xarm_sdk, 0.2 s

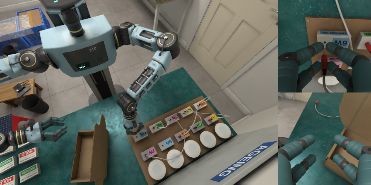R 365 -241 171, -3 87 -49, 97 14 18, 28, tips 19 -22 131, 19 22 131, -19 22 131, -19 -22 131. L 517 73 106, 32 -1 -95, -2 100 -2, 2, tips 19 9 131, 19 -9 131, -19 -11 132, -19 11 132. Base. Camera 659 18 816, -41 22 -88, 44 90 2
right.set_servo_cartesian([364.5, -240.6, 171.4, 160.0, -58.8, 115.2])
right.set_gripper_position(213)
right.move_thumb(18.6, -22.3, 131.3)
right.move_index(18.6, 21.9, 130.9)
right.move_middle(-18.6, 22.4, 130.7)
right.move_ring(-18.6, -22.5, 130.8)
left.set_servo_cartesian([516.5, 73.0, 106.5, -179.0, 18.5, -178.3])
left.set_gripper_position(15)
left.move_thumb(18.6, 9.3, 131.2)
left.move_index(18.6, -9.0, 131.3)
left.move_middle(-18.6, -11.0, 131.6)
left.move_ring(-18.6, 10.7, 131.6)
base.move(0.0, 0.0, 0.0)

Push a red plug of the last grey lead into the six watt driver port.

right.set_servo_cartesian([364.2, -240.5, 171.5, 160.0, -58.8, 115.2])
right.move_index(18.6, 21.8, 130.8)
right.move_middle(-18.6, 23.1, 130.6)
right.move_ring(-18.6, -23.0, 130.6)
left.set_servo_cartesian([524.6, 71.1, 100.5, -180.1, 20.4, -180.0])
left.set_gripper_position(14)
left.move_index(18.6, -9.4, 131.2)
left.move_middle(-18.6, 11.5, 120.6)
left.move_ring(-18.6, -11.3, 120.6)
base.move(0.0, 0.2, 0.0)
